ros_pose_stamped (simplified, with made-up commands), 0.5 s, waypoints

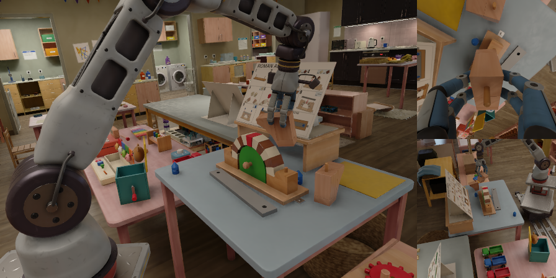R 690 -500 252, 17 11 -98, -88 46 -10, 41, tips 19 -28 146, 18 29 146, -18 29 146, -18 -28 146. Base. Camera -126 -319 472, 95 5 -31, 2 -100 -9
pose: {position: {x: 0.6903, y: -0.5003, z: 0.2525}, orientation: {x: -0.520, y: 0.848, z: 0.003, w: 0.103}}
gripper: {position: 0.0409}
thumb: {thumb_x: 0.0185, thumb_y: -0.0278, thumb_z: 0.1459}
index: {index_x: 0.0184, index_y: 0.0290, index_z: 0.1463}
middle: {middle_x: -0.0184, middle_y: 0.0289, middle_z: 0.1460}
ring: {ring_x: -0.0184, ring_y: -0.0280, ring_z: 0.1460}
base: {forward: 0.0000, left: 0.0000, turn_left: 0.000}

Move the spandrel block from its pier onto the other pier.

pose: {position: {x: 0.6771, y: -0.5087, z: 0.2125}, orientation: {x: -0.351, y: 0.926, z: 0.031, w: 0.137}}
gripper: {position: 0.0265}
thumb: {thumb_x: 0.0185, thumb_y: -0.0003, thumb_z: 0.1353}
index: {index_x: 0.0184, index_y: -0.0106, index_z: 0.1285}
middle: {middle_x: -0.0184, middle_y: -0.0107, middle_z: 0.1283}
ring: {ring_x: -0.0184, ring_y: 0.0107, ring_z: 0.1283}
base: {forward: 0.0001, left: 0.0001, turn_left: 0.000}
